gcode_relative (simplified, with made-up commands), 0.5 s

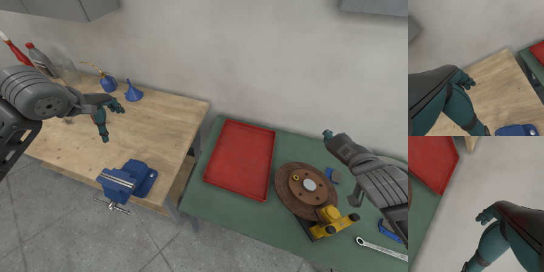R 570 -435 327, 53 -71 -47, 79 61 -3, 96, tips 15 -12 123, 23 106 124, 6 106 125, -10 40 66. L 557 308 397, 0 0 -100, -100 0 0, 96, tips 15 12 123, 21 -106 124, 4 -106 125, -13 -107 122. Base. Camera 235 5 779, 61 4 -79, 7 -100 0

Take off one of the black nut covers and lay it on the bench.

T1 G91 G1 X-84.2 Y-42.4 Z-74.4 A25.0 B17.7 C-16.0 S96.0
